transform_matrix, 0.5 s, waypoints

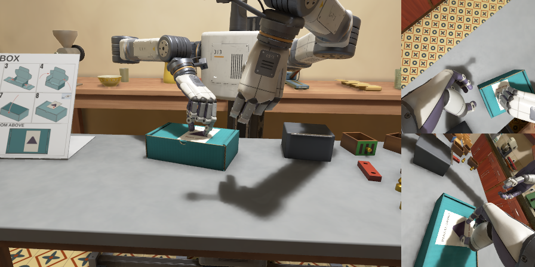R 563 111 84, 13 -5 -99, 23 97 -2, 19, tips 15 23 124, 15 71 125, 6 43 74, -10 40 66, -21 39 59. L 635 251 176, -60 -45 -66, -70 -11 71, 29, tips 15 -25 124, 24 -68 125, 6 -68 125, -10 -40 66, -22 -39 60. Base. Camera 1151 444 287, -83 -46 -31, -49 87 1
right matrix: -0.965 0.228 0.127 0.563 0.224 0.973 -0.049 0.111 -0.134 -0.019 -0.991 0.084; gripper: 0.019; thumb: 0.015 0.023 0.124; index: 0.015 0.071 0.125; middle: 0.006 0.043 0.074; ring: -0.010 0.040 0.066; little: -0.021 0.039 0.059
left matrix: 0.386 -0.699 -0.602 0.635 -0.889 -0.108 -0.445 0.251 0.246 0.707 -0.663 0.176; gripper: 0.029; thumb: 0.015 -0.025 0.124; index: 0.024 -0.068 0.125; middle: 0.006 -0.068 0.125; ring: -0.010 -0.040 0.066; little: -0.022 -0.039 0.060
base: 0.000 0.000 0.000

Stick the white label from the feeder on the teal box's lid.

right matrix: -0.965 0.229 0.128 0.574 0.225 0.973 -0.049 0.112 -0.136 -0.018 -0.991 0.091; thumb: 0.015 0.024 0.125; middle: 0.006 0.044 0.074
left matrix: 0.384 -0.698 -0.605 0.635 -0.890 -0.105 -0.444 0.251 0.247 0.709 -0.661 0.175; thumb: 0.015 -0.024 0.124; middle: 0.007 -0.068 0.125
